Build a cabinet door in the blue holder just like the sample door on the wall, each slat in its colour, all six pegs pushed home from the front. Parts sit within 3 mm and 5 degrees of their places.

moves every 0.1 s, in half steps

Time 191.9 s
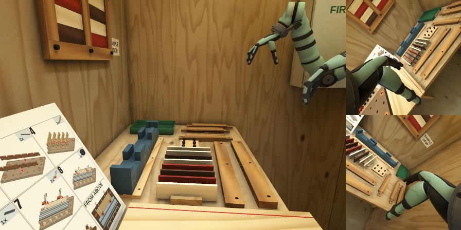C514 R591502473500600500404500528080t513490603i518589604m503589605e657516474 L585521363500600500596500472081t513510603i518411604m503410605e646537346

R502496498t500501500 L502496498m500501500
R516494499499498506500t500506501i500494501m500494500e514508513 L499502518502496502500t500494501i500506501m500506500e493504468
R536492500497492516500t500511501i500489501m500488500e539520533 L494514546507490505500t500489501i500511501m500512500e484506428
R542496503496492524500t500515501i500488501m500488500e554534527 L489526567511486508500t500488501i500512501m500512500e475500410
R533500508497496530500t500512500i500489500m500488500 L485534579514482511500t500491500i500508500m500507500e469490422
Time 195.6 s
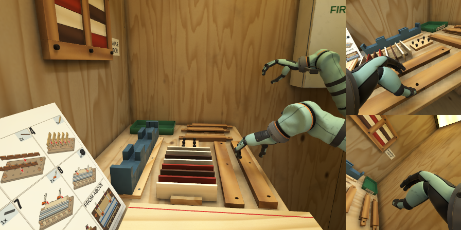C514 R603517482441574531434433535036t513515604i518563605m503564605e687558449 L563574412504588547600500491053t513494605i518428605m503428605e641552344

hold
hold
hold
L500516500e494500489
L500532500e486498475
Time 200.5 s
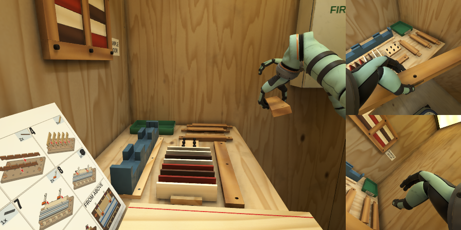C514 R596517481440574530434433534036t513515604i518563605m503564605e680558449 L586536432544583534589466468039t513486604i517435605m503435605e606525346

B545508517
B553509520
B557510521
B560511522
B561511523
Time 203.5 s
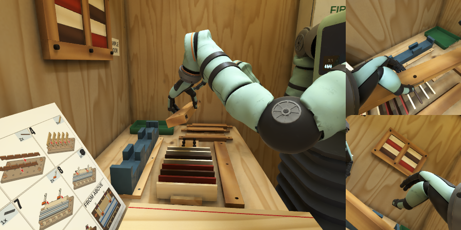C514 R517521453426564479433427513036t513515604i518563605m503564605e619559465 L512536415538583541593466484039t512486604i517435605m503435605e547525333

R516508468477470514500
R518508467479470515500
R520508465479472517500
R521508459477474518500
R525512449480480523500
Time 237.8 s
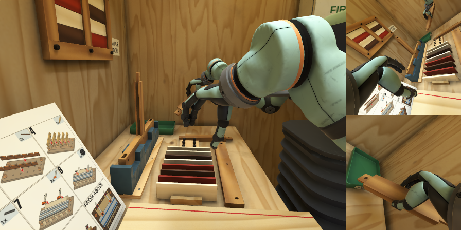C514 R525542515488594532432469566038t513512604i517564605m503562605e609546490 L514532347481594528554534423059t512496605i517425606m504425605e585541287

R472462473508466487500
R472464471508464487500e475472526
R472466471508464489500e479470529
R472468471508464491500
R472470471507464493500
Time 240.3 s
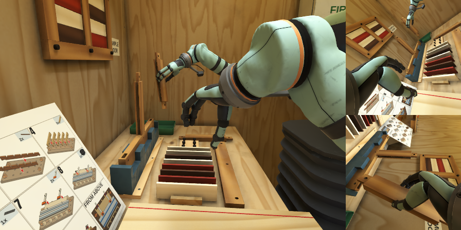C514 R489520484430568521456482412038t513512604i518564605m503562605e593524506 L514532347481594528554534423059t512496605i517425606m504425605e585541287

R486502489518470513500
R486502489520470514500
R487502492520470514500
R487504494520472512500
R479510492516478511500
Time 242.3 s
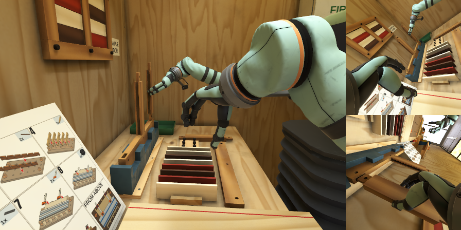C514 R479532480414551506492499400038t513512604i518564605m503562605e586528498 L514532347481594528554534423059t512496605i517425606m504425605e585541287

R502510500
R502514500
R504518499
R504520499
R502518498
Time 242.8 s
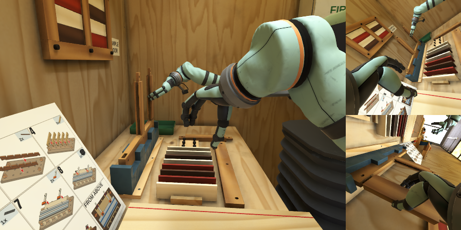C514 R479538480414551506492499400038t513512604i518564605m503562605e587530496 L514532347481594528554534423059t512496605i517425606m504425605e585541287

R502516498
R502508500
R502500500t502521496
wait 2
Rt501511499i500493499m500496499
Rt499500500i500499500m500499500
Rt500499500i500501500m500501500
R506494499t500499500i500502500m500502500
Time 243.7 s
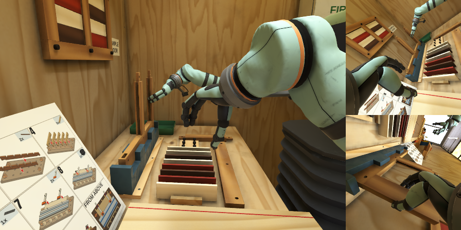C514 R479540480414551506492499400041t512510605i518565605m503562605e587531495 L515532346481594528554534423059t512496605i517425606m504425605e585541287

R529480499t500498500i500502500m500503500
R553468497500500498500t500498500i500502500m500503500
R555472497500502490500t500494500i500507500m500510500
R544482501497506479500t501496500i500506500e518482525
R534494504497508471500m501505500
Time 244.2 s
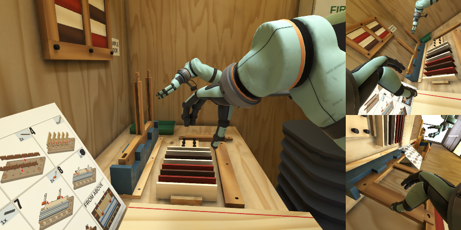C514 R490535480419558508490499401054t512506605i518572605m503572605e595530502 L515532347480594528554534423059t512496605i517425606m504425605e585541287

R530502505498508465500
R532510505496508463500
R535514506494506464500
R539518507494506464500
R543522507494506464500
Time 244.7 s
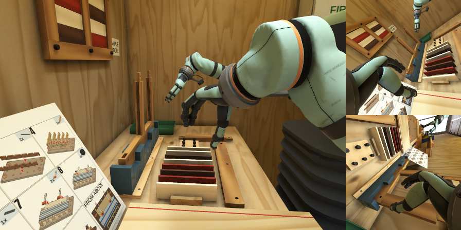C514 R499540482443581510482500402055t513505605i518573605m504573605e596521508 L514532347481594528554534423059t512496605i517425606m504425605e585541287

R545526508494504464500
R547530508494504464500
R549532508494502464500
R551536509494500464500
R553540509492498462500
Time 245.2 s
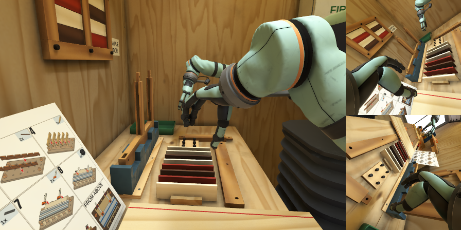C514 R513549484473596506479501402055t513505605i518573605m504573605e599516512 L514532347481594528554534423059t512496605i517425606m504425605e585541287

R553542509492496462500
R554542507494494464500
R554544507494494466500
R552544505494492464500
R548542504494490464500
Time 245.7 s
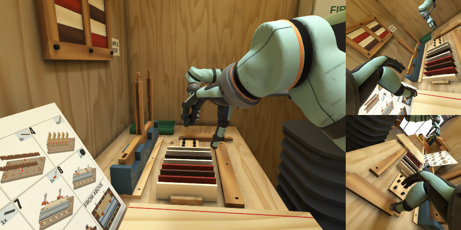C514 R529563486507600499485500401055t513505605i518573605m504573605e599515513 L515532347480594528554534423059t512496605i517425606m504425605e585541287

R542538501496488467500
R538536500497488469500
R525536498498492477500
R513534498500496488500
R507518497
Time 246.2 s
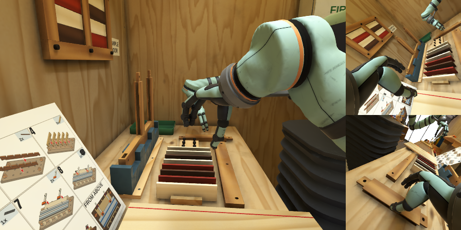C514 R538574486531595498493500400055t513505605i518573605m504573605e594518510 L514532347481594528554534423059t512496605i517425606m504425605e585541287

R504504499
hold
hold
R500512498
R500528498
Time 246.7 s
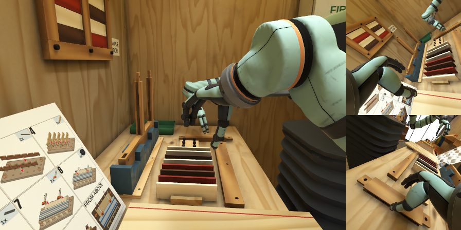C514 R538576486531595498493500400055t513505605i518573605m504573605e594519509 L515532347480594528554534423059t512496605i517425606m504425605e585541287

R500534498
R500532498
R502526498
R502518498
R502508498
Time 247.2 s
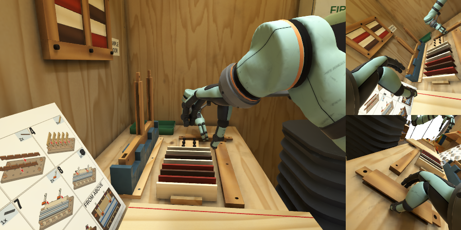C514 R538584486531595498493500400055t513505605i518573605m504573605e592523505 L514532347481594528554534423059t512496605i517425606m504425605e585541287

hold
hold
Rt500503500i500497500m500497500
Rt500505500i500495500m500495500
Rt500505500i500495500m500495500
Rt500505500i500495500m500495500
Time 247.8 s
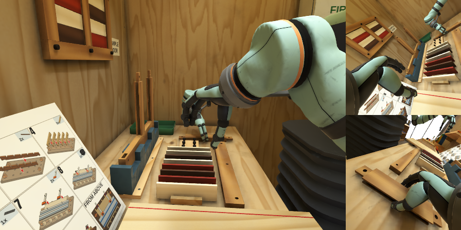C514 R538585486531595498493500400047t513509605i518569605m504569605e592523505 L515532347481594528554534423059t512496605i517425606m504425605e585541287

Rt500504500i500495500m500495500
R502496498500498500500t500504500i500495500m500495500
Rt499500500i500499500m500499500
Rt500508499i500496499m500498499
Rt501517497i500491498m500496498
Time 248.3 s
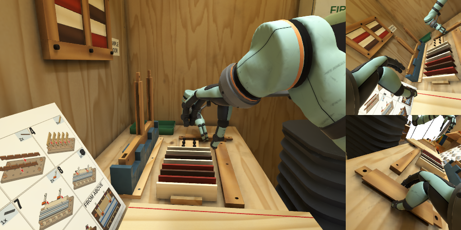C514 R538585486531595498494500400040t513512604i518565605m504565605e592523505 L514532347481594528554534423059t512496605i517425606m504425605e585541287

Rt502522496i499488498m500494498
Rt502519496m500494498
Rt501519496i499486497m500491498
Ri500485497
hold
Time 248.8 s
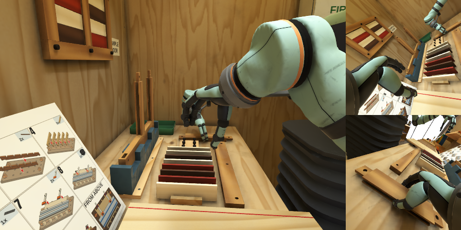C514 R538585486531595498494500400037t513515604i517564605m504565605e592523505 L514532347481594528554534423059t512496605i517425606m504425605e585541287

hold
R502472500
R501448496502500502500
R494442475502502513500
R486442451504504525500
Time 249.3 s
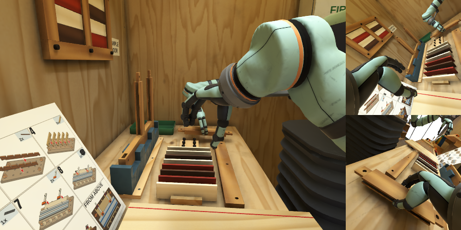C514 R536575482524597500493501400037t513515604i518564605m504564605e595520509 L514532347481594528554534423059t512496605i517425606m504425605e585541287

R477440435504504533500
R470438426506502538500e516508503
R465438421506502538500
R461440418504504537500
R457442418504502537500
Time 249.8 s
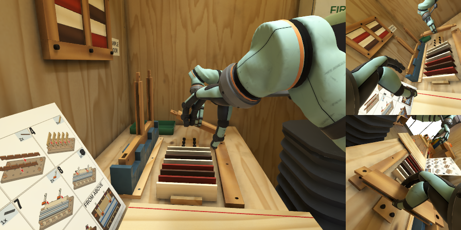C514 R527561464493600505490505401037t513515604i518564605m504564605e597521509 L515532347481594528554534423059t512496605i517425606m504425605e585542287

R454446415504502535500
R452448415504502535500
R452450415504500535500e454522460
R450452414504500533500e450522451
R447454416503500533500e446518446
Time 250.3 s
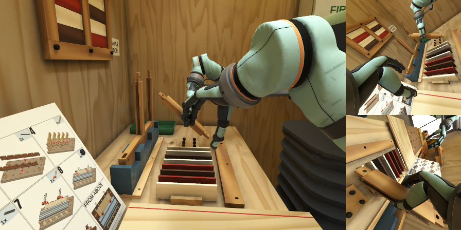C514 R510546439459591510487506401037t513515604i518564605m504564605e586525500 L514532347481594528554534423059t512496605i517425606m504425605e585541287

R447456416503498533500e447516442
R447458416504498533500e448516438
R445458416504498533500
R443460415502498535500
R441462415502498535500
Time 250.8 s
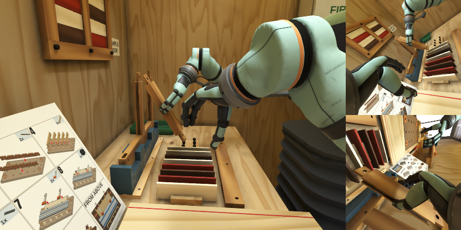C514 R493535416434574512487504401037t513515604i518564605m504564605e571528483 L514532346481594528554534423059t512496605i517425606m504425605e585541286

R441466415502498535500
R441468417502496537500
R442472421502496539500
R444476426501496541500
R449480432501496541500
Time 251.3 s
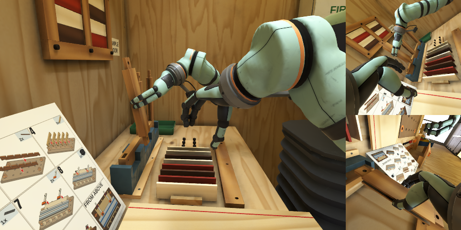C514 R476527394412547511489502401037t513515604i518564605m504564605e563528464 L514533346481594528554534423059t512496605i517425606m504425605e585541286

R458486448500496536500
R470494462501496529500
R483510481501498518500
R497522493
R502518500
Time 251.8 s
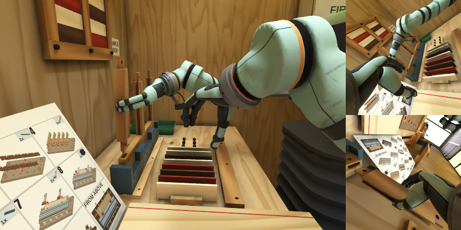C514 R470528386405530509491500400037t513515604i518564605m504564605e562530456 L514533346481594528554534423059t512496605i517425606m504425605e585542286

hold
hold
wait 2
R504496503
R503496505
R503496505
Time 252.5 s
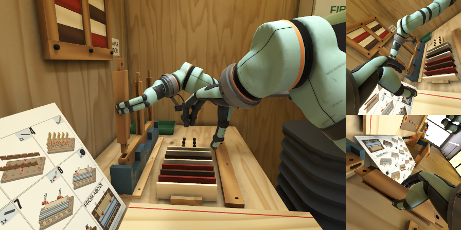C514 R470529387405530509491500400037t513515604i518564605m504564605e562530456 L514533346481594528554534423059t512496605i517425606m504425605e585542286

hold
hold
R502502500500494500500
R500506502498490498500
R499506504498492498500
R502506502500494500500
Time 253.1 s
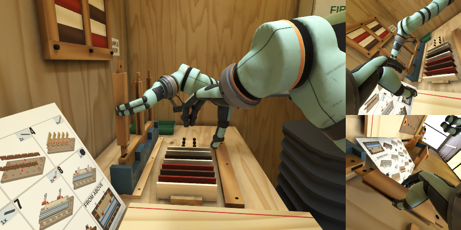C514 R469530387405531505495500400037t513515604i518564605m504564605e561528459 L514533346481594528554534423059t512496605i517425606m504425605e585542286

R502506502500496500500
R504510501
R504512501
R504514501
R504516503
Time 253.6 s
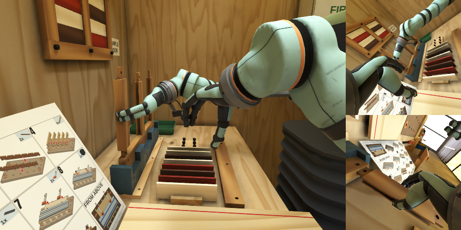C514 R469534387405532502497500400037t513515604i518564605m504564605e562529460 L514532346481594528554534423059t512496605i517425606m504425605e585542286

R502520502
R502520502
R504516501
R504508501
hold
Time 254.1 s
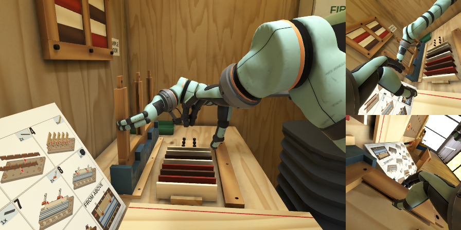C514 R469540387405532502497499400037t513515604i518564605m504564605e563531459 L514532346481594528554534423059t512496605i517425606m504425605e585542286

hold
Rt501510498i500493499m500496499 Lt500495500i500504500m500506500
Rt501500500i501500500m500499500 Lt500490500i500510500m500511500
R502496502t500499500i500501500m500501500 Lt500489500i500511500m500512500
R508494501t500499500i500502500m500502500 Lt500490500i500511500m500512500
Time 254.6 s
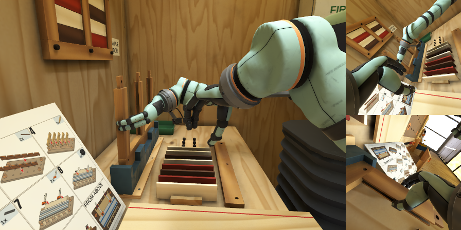C514 R469540387405532502497500400041t513512604i518566605m504566605e563530459 L514533346481594528554534423038t513487605i517435606m504436605e585542287

R535486500t500499500i500502500m500502500e520522503 Lt500490500i500512500m500512500
R560478502t500498500i500502500m500503500e533534508 L503500505500502500500t500490500i500506500m500505500
R564474515499506492500t500493500i500506500m500506500 L504514525496510499500t500496500i500507500m500505500
R560478526499512482500m500506500 L502532549492520499500t500495500
R551486537500516474500t500496500m500504500 L499542565490528496500t500496499i500504499m500502499
